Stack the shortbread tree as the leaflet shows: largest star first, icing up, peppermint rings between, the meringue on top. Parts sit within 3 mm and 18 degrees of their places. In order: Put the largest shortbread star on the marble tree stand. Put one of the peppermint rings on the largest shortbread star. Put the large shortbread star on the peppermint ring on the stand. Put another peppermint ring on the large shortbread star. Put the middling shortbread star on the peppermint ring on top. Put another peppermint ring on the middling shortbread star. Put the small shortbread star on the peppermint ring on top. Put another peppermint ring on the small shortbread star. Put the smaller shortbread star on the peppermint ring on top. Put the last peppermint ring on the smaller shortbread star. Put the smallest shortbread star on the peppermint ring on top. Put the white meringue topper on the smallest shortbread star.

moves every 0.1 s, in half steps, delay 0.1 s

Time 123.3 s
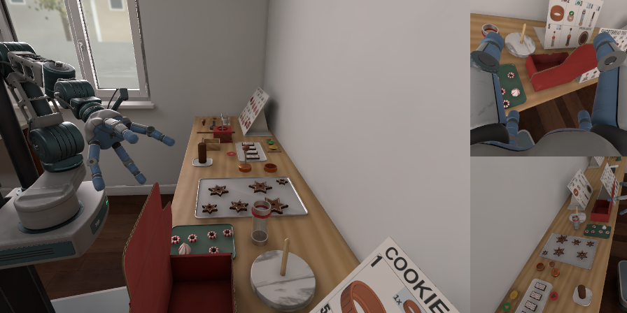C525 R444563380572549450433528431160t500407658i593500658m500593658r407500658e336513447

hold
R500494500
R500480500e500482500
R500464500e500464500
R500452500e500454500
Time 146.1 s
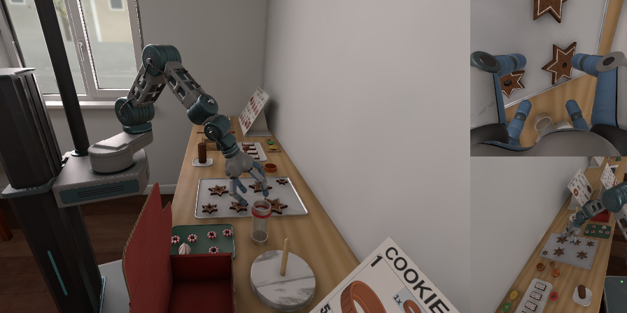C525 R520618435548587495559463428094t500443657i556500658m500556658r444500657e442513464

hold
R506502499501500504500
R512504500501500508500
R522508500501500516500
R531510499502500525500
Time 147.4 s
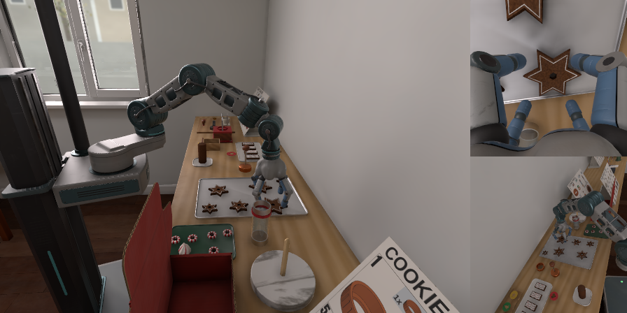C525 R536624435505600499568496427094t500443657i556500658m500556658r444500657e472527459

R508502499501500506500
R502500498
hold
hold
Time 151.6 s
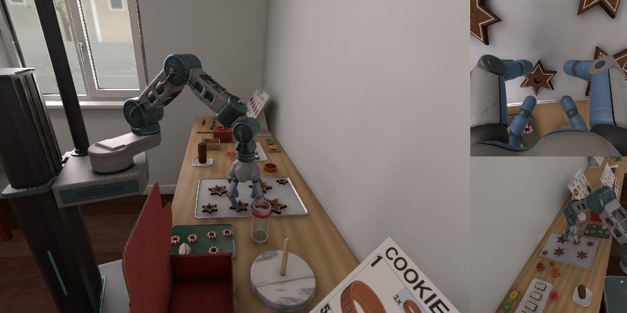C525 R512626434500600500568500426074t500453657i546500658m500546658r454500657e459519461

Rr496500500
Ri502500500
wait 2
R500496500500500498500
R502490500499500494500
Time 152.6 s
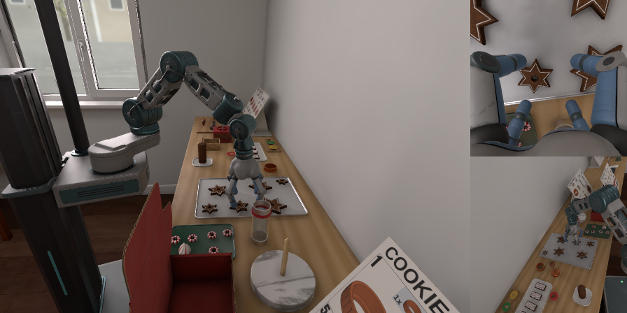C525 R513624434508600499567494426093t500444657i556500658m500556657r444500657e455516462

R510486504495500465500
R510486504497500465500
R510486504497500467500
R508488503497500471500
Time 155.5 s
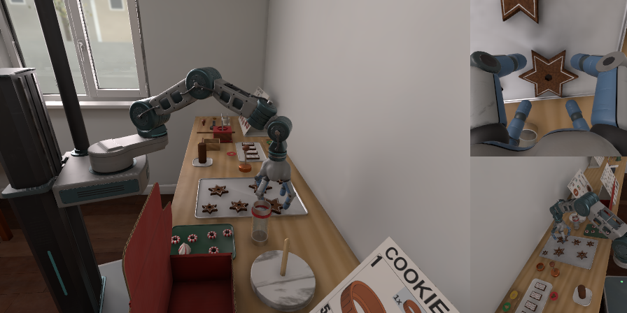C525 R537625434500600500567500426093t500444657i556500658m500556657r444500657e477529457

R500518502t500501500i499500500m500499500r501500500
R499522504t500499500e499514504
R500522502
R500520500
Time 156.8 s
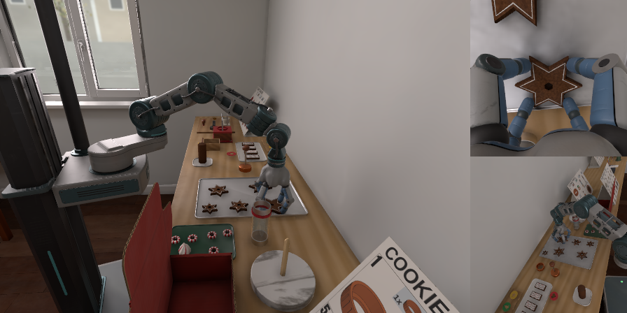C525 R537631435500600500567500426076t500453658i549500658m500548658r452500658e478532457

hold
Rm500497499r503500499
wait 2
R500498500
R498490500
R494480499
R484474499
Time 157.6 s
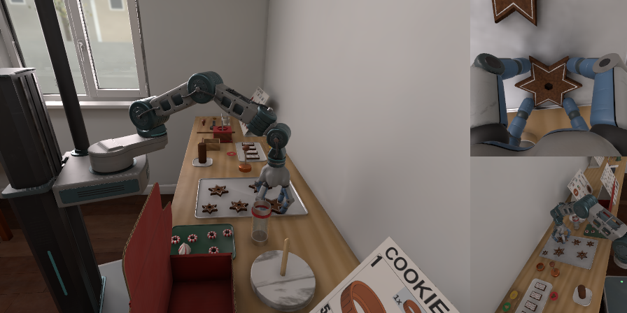C525 R537631435500600500567500426077t500452657i549500657m500548657r451500657e477532457

R464478498
R444486497
R426492494
R416496495
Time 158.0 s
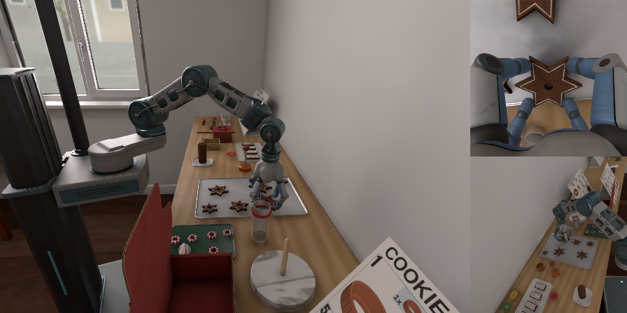C525 R530627435500600500567500426077t500452657i549500657m500548657r451500657e472526459

R414500494
R420502495e446476510
R438506496
R458510497
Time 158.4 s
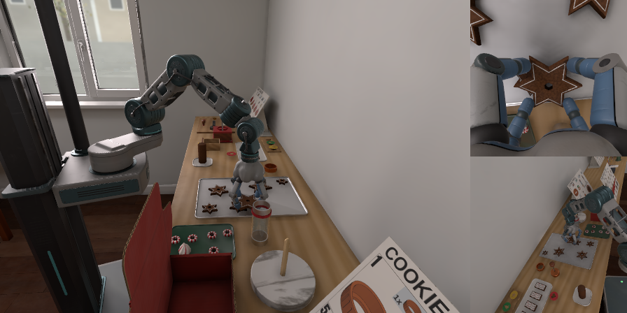C525 R513626434501600500567500426077t500452657i549500657m500548657r451500657e460519460

R478512499
R492512499t500501500m500499500r501500500
Rt500499500i501500500m500501500r499500500
Rt500497500i503500500m500503500r497500500
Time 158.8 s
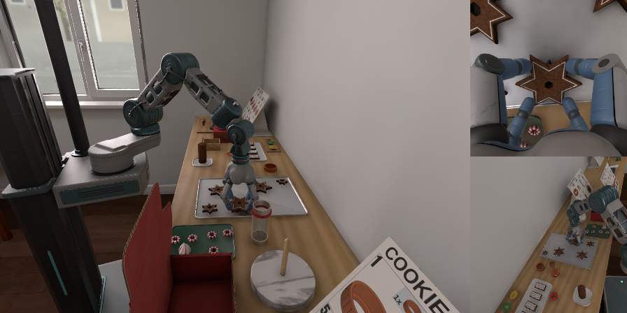C525 R507628433501600500568500426074t500453657i547500657m500547657r453500657e457518461

Rt500495500i505500500m500505500r495500500
Ri505500500r495500500
hold
R502500500i501500500r499500500
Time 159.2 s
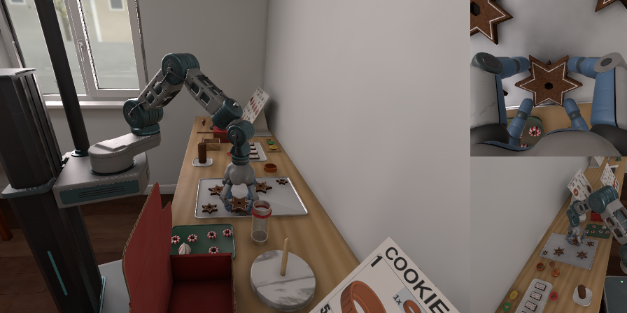C525 R507629433500600500567500426083t500449657i551500657m500551657r449500657e457519460

R502504500
R500506500m500501501r500500501
R500504500r499500501
Rt500499501
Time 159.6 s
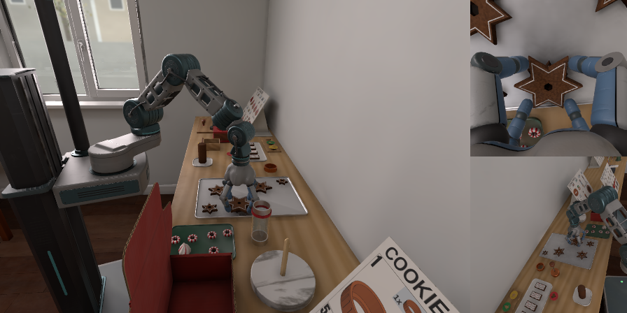C525 R507630433500600500567500426085t500448657i553500657m500552657r448500657e458519460

Rt500505500i494500500m500494500r506500500
Rt500512500i488500500m500488500r512500500
Rt500504500i497500500m500497500r504500500
Rt500501499i497500499m500497499r503500499
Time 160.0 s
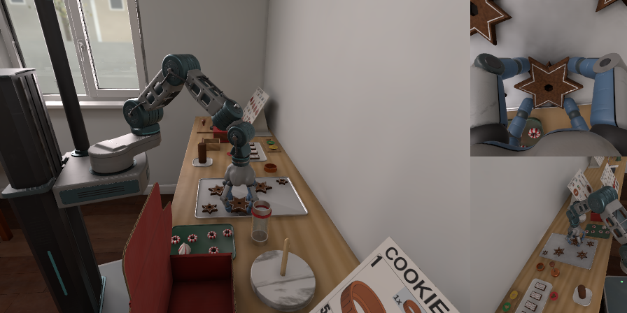C525 R507630433500600500567500426079t500451658i550500658m500549658r451500658e458519460

Rt500500499i497500499
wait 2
R500494500t500502500i496500500m500496500
R500484498i495500500r504500500
R501466494i495500499m500495499
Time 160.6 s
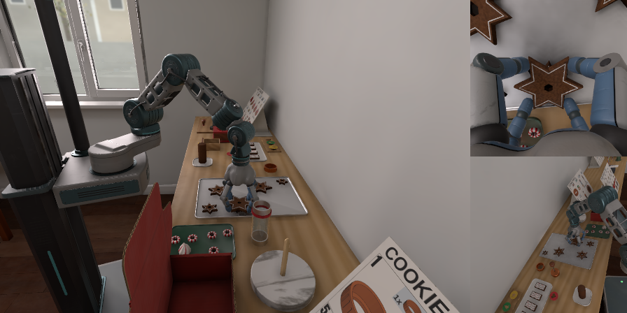C525 R507629433500600500567500426080t500450657i550500657m500549657r450500657e458519460

R502452488
R508436475t500503500
R512424463
R514416452
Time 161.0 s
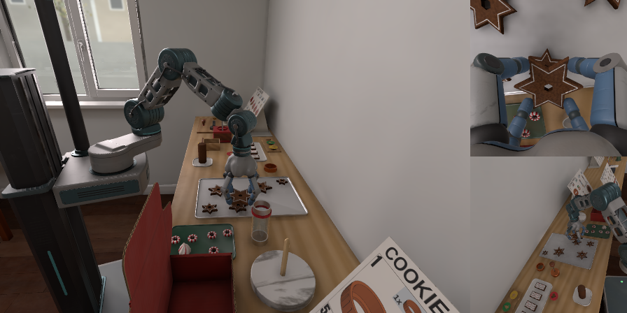C525 R508618430500600500567500426079t500451657i549500657m500549657r450500658e455515461

R515414444
R518418438
R521426432
R522442425
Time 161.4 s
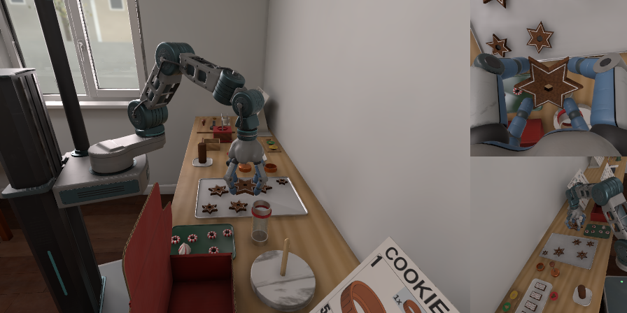C525 R511600418500600500567500426079t500451658i549500657m500549657r450500658e455511457

R524460415
R527478405
R528490399
R529498395e540540425
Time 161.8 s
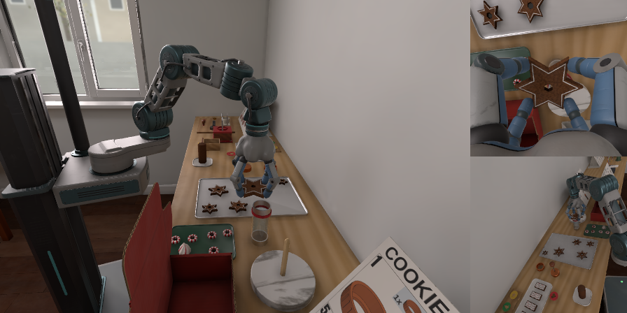C525 R517592399500600500567501426079t500451658i549500657m500549657r450500658e461513446

R529498395
R531500398
R529500397
R529500395
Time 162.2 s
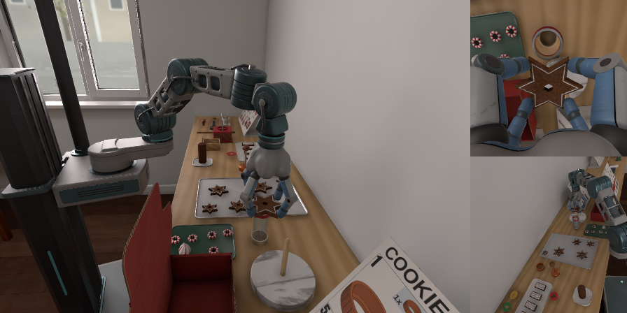C525 R523592378499600501567501426079t500451658i549500657m500549657r450500658e469521429

R529498397
R527498405
R524498415
R516500438498500498500
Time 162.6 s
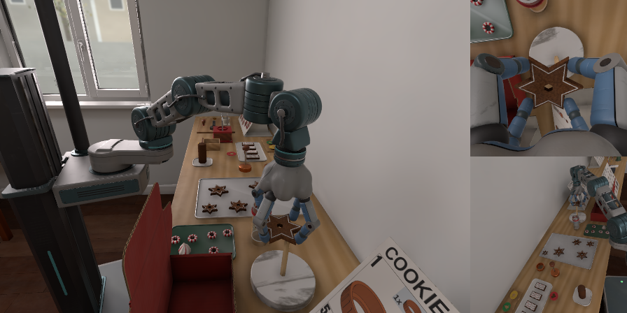C525 R528592357499600501567501426079t500451658i549500657m500549657r450500658e476530409

R511502459
R507500483
Re493480491
hold
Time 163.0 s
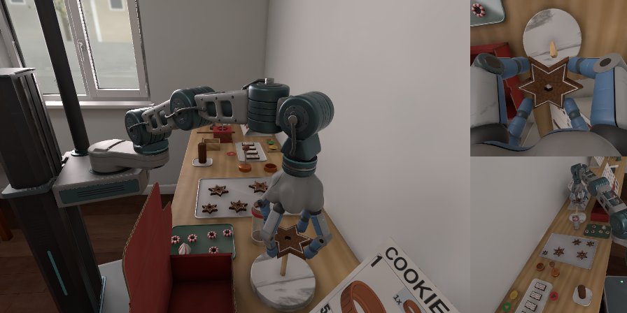C525 R530592349500600500567500426079t500451658i549500657m500549657r450500658e477536398

hold
hold
R501502504500506500500
R502504511500512500500e498490510
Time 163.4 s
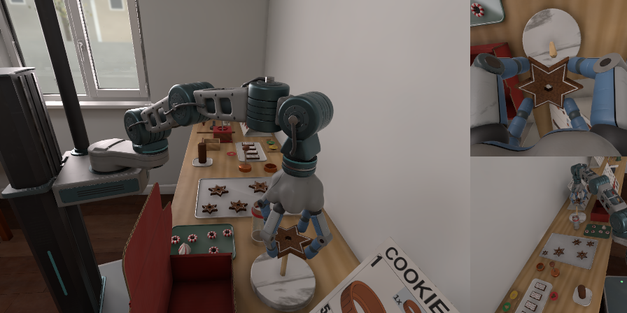C525 R530592349500600500567500426079t500451658i549500657m500549657r450500658e477533397

R505508521500520500500e497480516
R508512528500528500500e500484522
R507514530500534500500e502488525
R509516532500536500500
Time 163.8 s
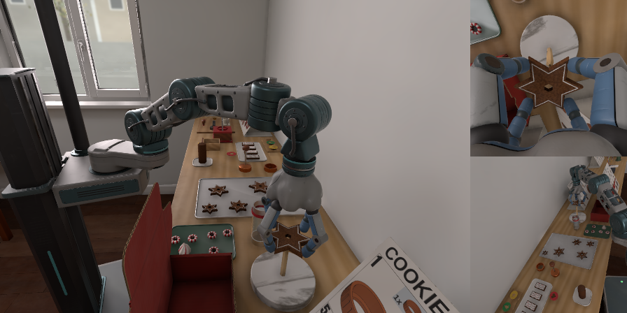C525 R532594354500600500554500416079t500451658i549500657m500549657r450500658e477530400

R508516528500532500500
R505516521500524500500
R504518513500514500500
R501520506
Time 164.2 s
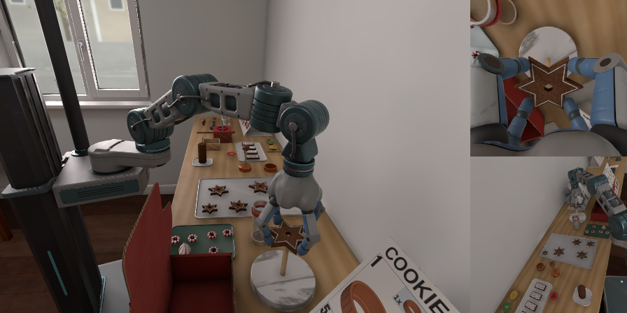C525 R533598359500600500535500406079t500451658i549500657m500549657r450500658e478529405

R500528502
R500538500
R500552500
R500564500
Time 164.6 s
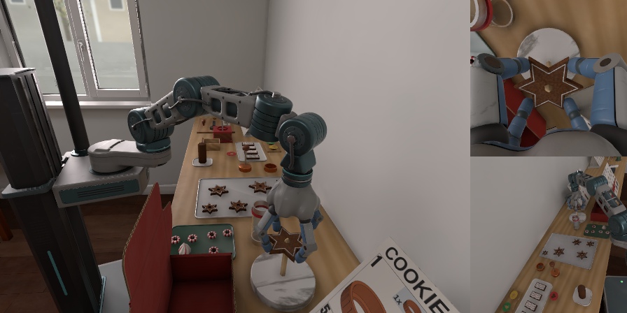C525 R533604359500600500534500406079t500451658i549500657m500549657r450500658e478530406

R500570500
R500572500
R500564502
R500550500m501496500r505500499
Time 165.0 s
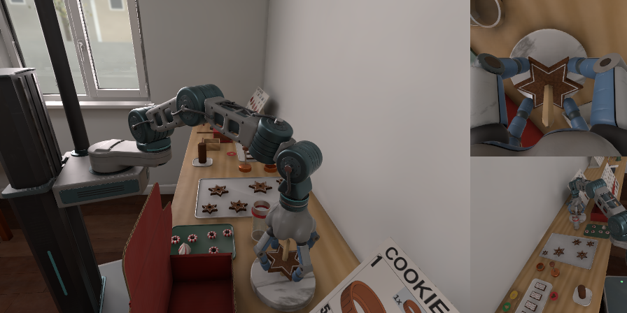C525 R533619359500600500534500406079t500451658i549500657m500549657r450500658e480535405

R500530500
R500516500
hold
hold
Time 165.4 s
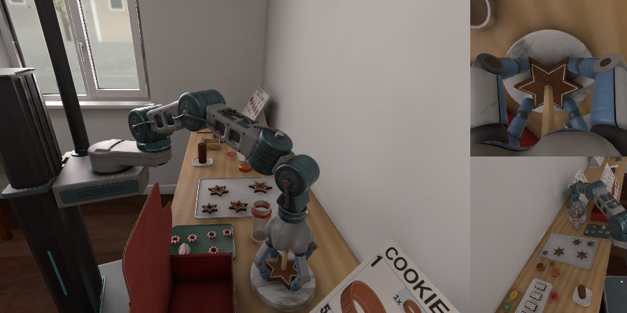C525 R533625359500600500534500406079t500451658i549500657m500549658r451500657e481538404

R500500500
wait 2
Rt500501500i498500500m500498500r502500500
Rt500499500i499500500m500499500r499500500
Rt500498500i502500500m500502500r498500500
Rt500496500i504500500m500504500r496500500
Rm500504500
Ri502500500
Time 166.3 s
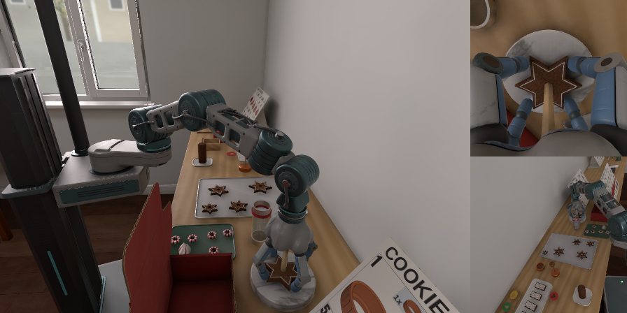C525 R533625359500600500534500406085t500448658i552500657m500552658r448500658e481538404

Rt500499500i501500500
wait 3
R500488500
R500472500t500506500i494500500m500494500r506500500
R500446500t500512500i488500500m500488500r512500500
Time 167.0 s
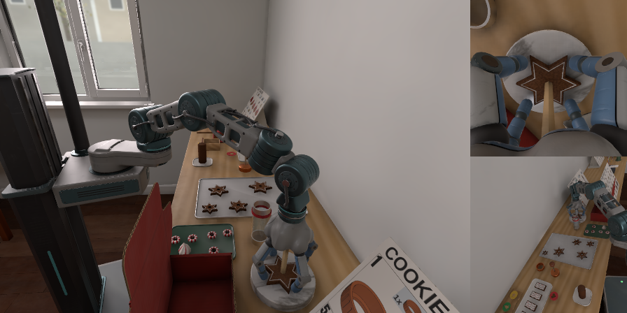C525 R533625359500600500534500406088t500446658i553500657m500553658r446500658e481538404

R500426502t500512500i488500500m500488500r512500500
R500406502t500512500i488500500m500487500r512500500
R497396504500500500500t500513500i489500500m500487500r513500500e488468512
R490404515499500496500t500512500i489500500m500487500r513500500
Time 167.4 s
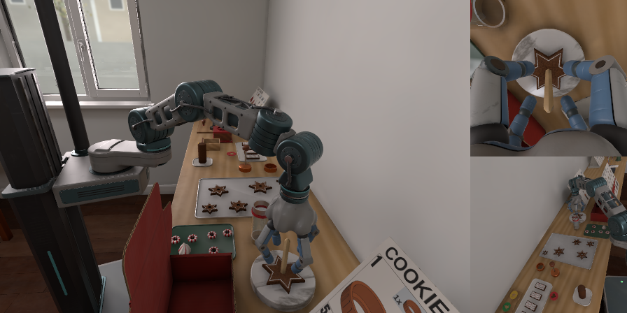C525 R533610359500600500534500406062t500460658i541500657m500541658r459500658e479531405

R477420529495498491500t500506500i490500501m500494500r506500500
R460444548490494486500t500504500i496500501m500495500r505500500
R443466566487492480500t500502499i499500499m500497499r503500499
R427486577484490475500t500506498i495500497m500492497r508500497
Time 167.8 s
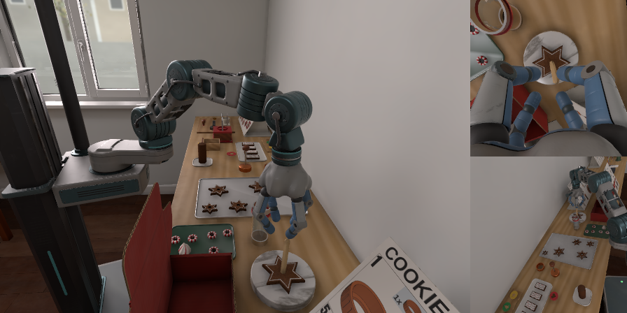C525 R529593365507600496536494407040t500471658i530500658m500530658r469500658e471519416

R416500580482490473500t500501500i498500500m500499500r501500500
R409514573482490473500t500499501
R406526566484490475500i501500501
R406538556485492479500
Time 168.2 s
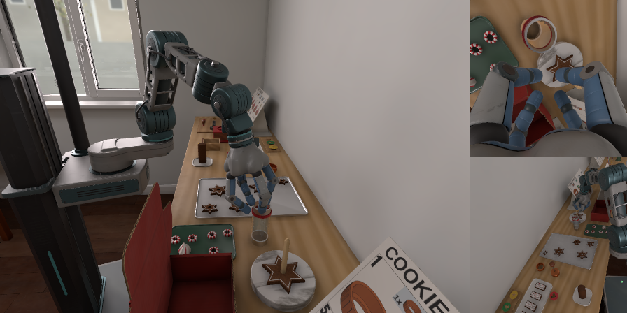C525 R513592380527595484539474412034t500473657i528500657m500527657r473500657e451503440

R407546550486492484500
R406552542489492492500
R406554534492492499500
R407558526495494503500
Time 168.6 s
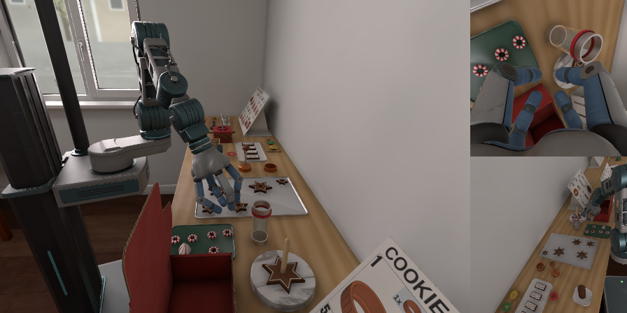C525 R494601391540588477541460418036t500473658i528500657m500528658r472500657e437498453

R408558520495494505500
R413554514495494507500
R421548510495494507500e476512488
R442534505497496508500e477514492
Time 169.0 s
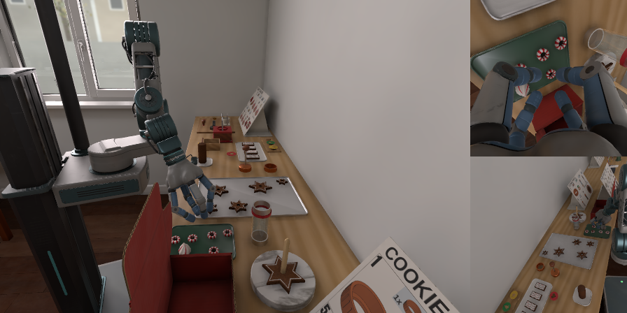C525 R475613396539588475546457422036t500473658i528500657m500528658r472500657e432498452

R463522504
R482510501
R494504499500500502500
hold
